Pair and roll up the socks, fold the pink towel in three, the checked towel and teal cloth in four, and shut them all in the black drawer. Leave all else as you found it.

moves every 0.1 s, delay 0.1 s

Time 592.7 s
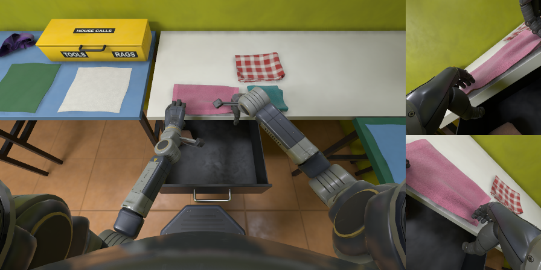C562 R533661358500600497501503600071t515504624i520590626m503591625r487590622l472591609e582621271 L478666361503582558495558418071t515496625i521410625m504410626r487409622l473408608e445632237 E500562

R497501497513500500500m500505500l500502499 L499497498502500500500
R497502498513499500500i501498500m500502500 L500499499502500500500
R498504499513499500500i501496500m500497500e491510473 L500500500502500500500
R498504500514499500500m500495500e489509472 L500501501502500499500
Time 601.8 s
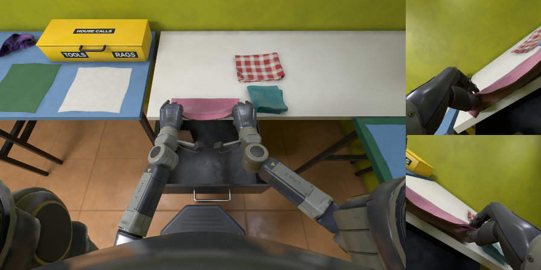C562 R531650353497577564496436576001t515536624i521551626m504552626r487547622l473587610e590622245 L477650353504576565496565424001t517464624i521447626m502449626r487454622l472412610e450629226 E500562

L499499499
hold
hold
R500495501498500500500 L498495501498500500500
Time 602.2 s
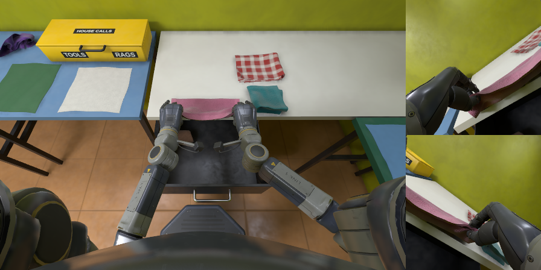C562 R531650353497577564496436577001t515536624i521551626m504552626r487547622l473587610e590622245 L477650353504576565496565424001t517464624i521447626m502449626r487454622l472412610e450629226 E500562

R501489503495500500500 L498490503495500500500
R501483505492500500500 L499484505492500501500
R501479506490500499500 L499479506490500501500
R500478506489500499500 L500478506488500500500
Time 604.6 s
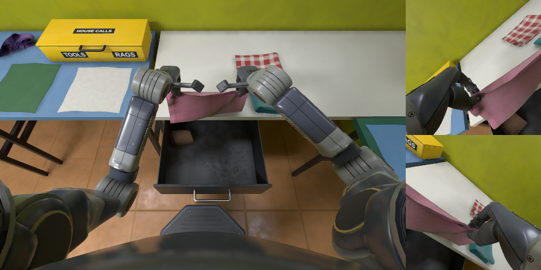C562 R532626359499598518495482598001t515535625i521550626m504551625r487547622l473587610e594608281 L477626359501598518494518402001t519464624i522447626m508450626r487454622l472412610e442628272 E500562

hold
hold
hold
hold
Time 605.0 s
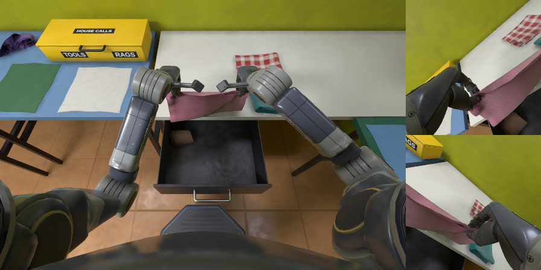C562 R532626359499598518495482598001t515535625i521550626m504551625r487547622l473587610e594608281 L477626359501598518494518402001t519464624i522447626m508450626r487454622l472412610e442628272 E500562

hold
hold
hold
hold
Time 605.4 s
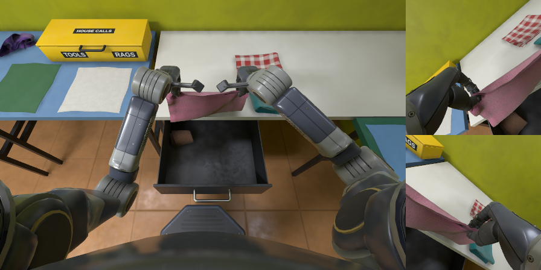C562 R532626359499598518495482598001t515535625i521550626m504551625r487547622l473587610e594608281 L477626359501598518494518402001t519464624i522447626m508450626r487454622l472412610e442628272 E500562

hold
hold
hold
hold
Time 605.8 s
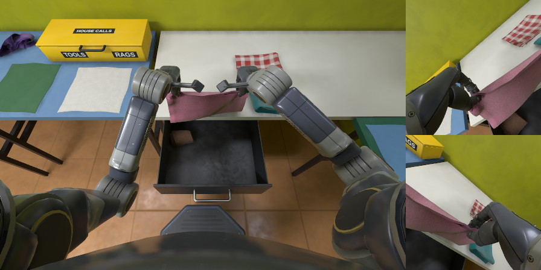C562 R532626359499598518495482598001t515535625i521550626m504551625r487547622l473587610e594608281 L477626359501598518494518402001t519464624i522447626m508450626r487454622l472412610e442628272 E500562

R501499494499500500500 L501499494499500500500
R502499488497500500500 L502500488497500500500
R503500480496500500500 L504500481496500500500
R505500475495500499500 L505500475495500501500
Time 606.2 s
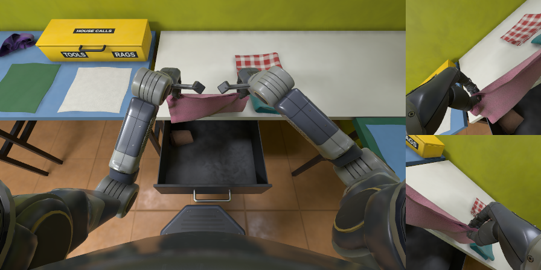C562 R533626356499599515496485599001t515535625i521550626m504551625r487547622l473587610e594608280 L477626356501599515494515401001t519464624i522447626m508450626r487454622l472412610e442628271 E500562

R505501473494500499500 L505501473494500501500
R505502473494500500500e505502490 L505502473494500500500
R505503474494500500500e506502490 L505503474494500500500
R505504474494500499500e504502490 L505504475494500500500
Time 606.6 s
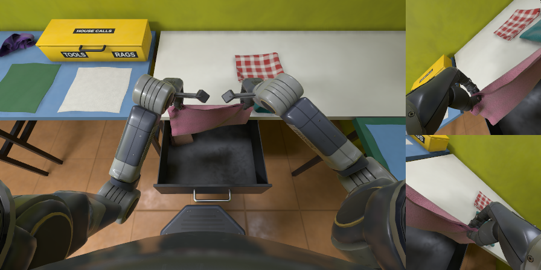C562 R535627343499600506496494600000t515535625i521550626m504551625r487547622l473587610e596610274 L480627343500600505494506400001t519465625i522447626m508450626r487454622l472412610e443629268 E500562

R505504475494500499500 L505504475495500500500
R505505475494500500500 L505504474495500501500
R505506474495500500500 L505506474495500501500
R505508472495500499500 L505509473495500500500
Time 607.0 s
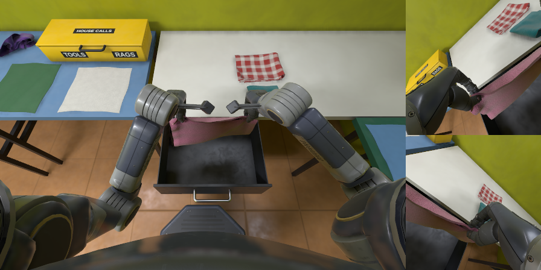C562 R537629333500600498496502600000t515535625i521550626m504551625r487547622l473587610e597612269 L482629333500600499494499400001t519465625i522447626m508450626r487454622l472412610e444630264 E500562

R505510472496500499500e504504478 L505511472495500500500
R505512473496500500500e505503476 L505512473496500500500
R505514475495500500500 L505513475496500500500
R505515478495499499500 L505515478496500500500
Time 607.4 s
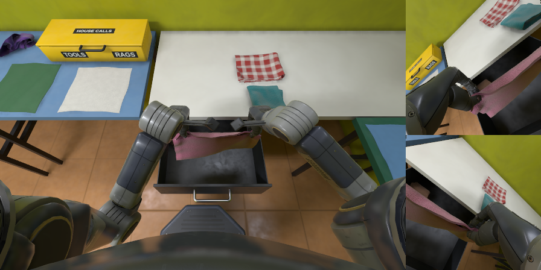C562 R540635320500600491496509600000t515535625i521550625m504551625r487547622l473587610e599614256 L485635320500600491494491401001t519465625i521447626m508450625r487454622l472412610e444632254 E500562

R503515481496499499500 L503516482496500500500
R501516484496500500500 L501517485495500501500
R500518487495500500500 L500518487495500501500
R500520490495500500500 L500519489496500500500
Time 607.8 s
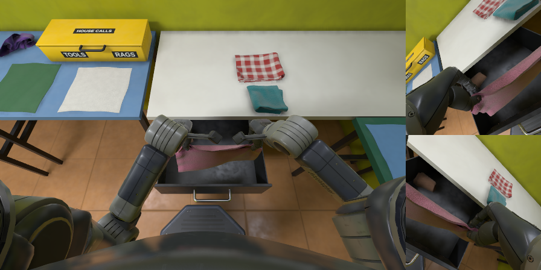C562 R541641314501599486495514599000t515535625i521550625m504551625r487547622l473587610e600614250 L486641314499599485495485401001t519465625i521447626m508450625r487454622l472412610e444632248 E500562

R500522491495500500500t505536482 L499522491496500500500
R500523492495500500500 L499524492495500500500
R500526493495500499500 L499526493495500500500
R499527494496500499500 L499527494496500500500
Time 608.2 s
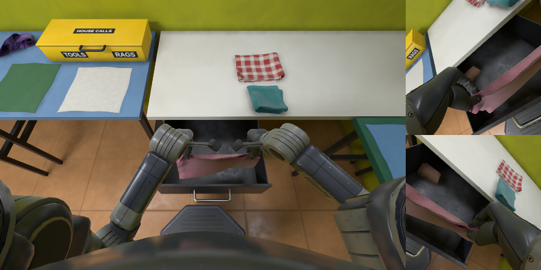C562 R541651310501598479495521598000t515535625i521550625m504551625r487547622l473587610e601613247 L486651310499598479495478402001t519465625i521448626m508450625r487454622l472412610e443632241 E500562

R499526496497500500500 L499526496497500500500
R500522497497500500500 L500523497497500500500
R500516498497500500500 L500517498498500500500
R499511499 L499511499499500500500
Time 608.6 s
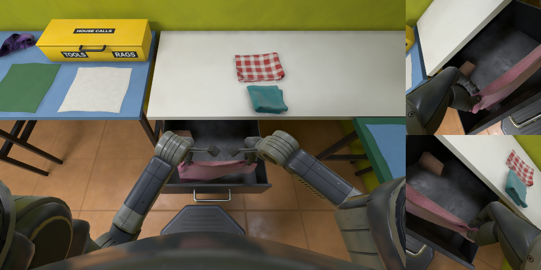C562 R541663308501596473496527596000t515535625i521550625m504551625r487547622l473587610e601613245 L486663309498596473495473404001t519465625i521448626m508450625r487454622l472412610e443631236 E500562

L499505500499500500500
R500501499
hold
hold
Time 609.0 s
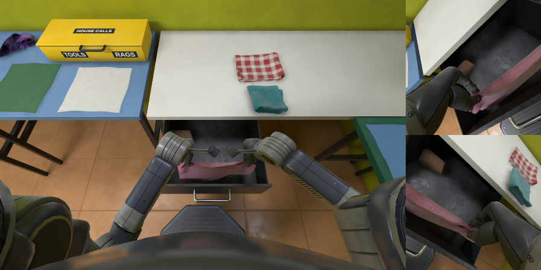C562 R541665308501596473495527596000t515535625i521550625m504551625r487547622l473587610e601614245 L486664309498596472495472404001t519465625i521448626m508450625r487454622l472412610e443632236 E500562

hold
hold
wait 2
L499500499
R500503500499500500500 L499503499499500500500
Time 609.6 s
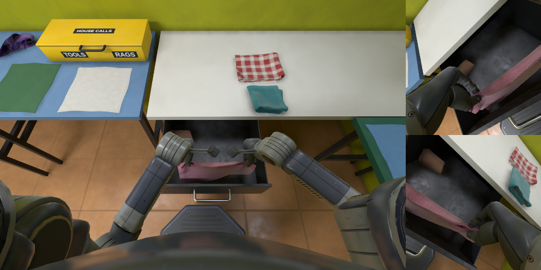C562 R541665308501596473495527596000t515535625i521550625m504551625r487547622l473587610e601613245 L486664309498596472495472404001t519465625i521448626m508450625r487454622l472412610e443632236 E500562

R500508500497500500500 L499508500498500500500
R499512501496500500500 L500512502497500500500
R499515503496500499500 L500515503496500500500
R499515505496500499500 L499516505496500500500t501464482
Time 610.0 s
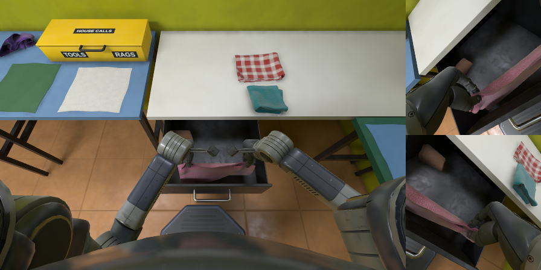C562 R541670309502595468496532594000t515535625i521550625m504551625r487547622l473587610e599615247 L486669309498595468495468405001t519465625i521448626m508450625r487454622l472412610e444632237 E500562

R499514506497500500500 L499514506497500500500
R500513509498500500500 L499512510498500500500
R500511513498500500500 L500511513498500500500
R499511514498500500500 L499511514498500500500
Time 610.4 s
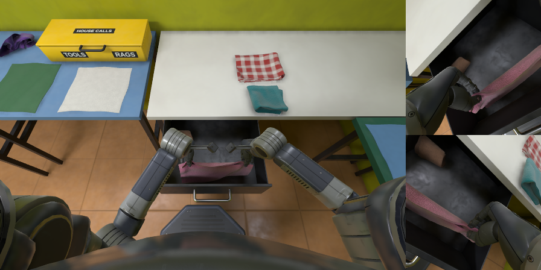C562 R541676313502593464496536593000t515535625i521550625m504551625r487547622l473587610e596617251 L486675314498593464495464407001t519465625i521448626m508450625r487454622l472412610e444632243 E500562

R500511514 L499512514
R500511513 L499512513
R500512512 L500511512500500500500
R500512511 L500511511
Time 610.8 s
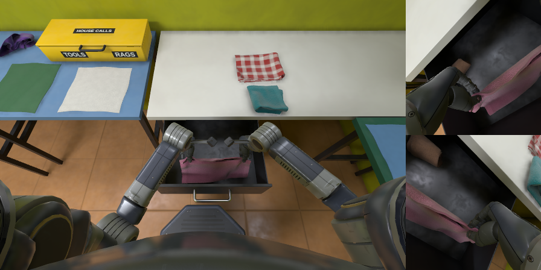C562 R541681319502593462496538593000t515535625i521550625m504551625r487547622l473587610e593619254 L486681320498593462495462408001t519465625i521448626m508450625r487454622l472412610e444632248 E500562

R500512512 L499512512
R500512512 L499513512
R499512512 L500512512
R499512511 L500512511
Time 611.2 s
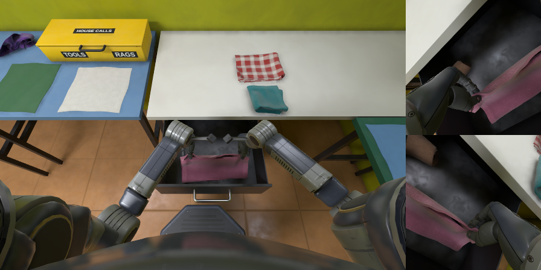C562 R541686324502593463496538593000t515535625i521550625m504551625r487547622l473587610e591620257 L486686324498593462495462408001t519465625i521448626m508450625r487454622l472412610e444632252 E500562

R500512511500500500500 L499512511
R500512511 L499512511
R500512512 L500512512
R500512512 L500512511
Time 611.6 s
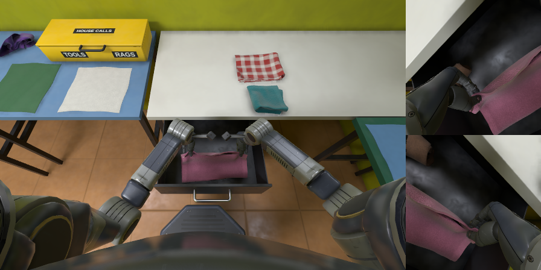C562 R541692330502593462496538592000t515535625i521550625m504551625r487547622l473587610e588620263 L486692331498593462495462408001t519465625i521448626m508450625r487454622l472412610e444631258 E500562

R500512511 L499512511
R500512511 L499512511
R500512511 L500512511
R500511510 L500511510
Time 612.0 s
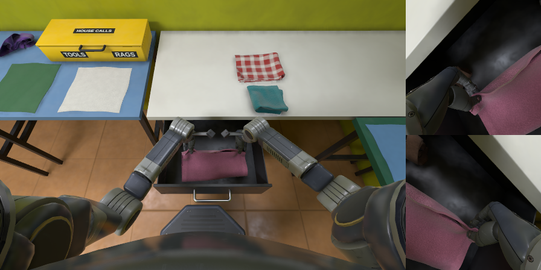C562 R541697335502593462496538592000t515535625i521550625m504551625r487547622l473587610e586620267 L486697335498593462494462408001t519465625i521448626m508450625r487454622l472412610e445630262 E500562

R500509508 L499509508
R500506506 L499507506
R500504504 L500504504
L500501502
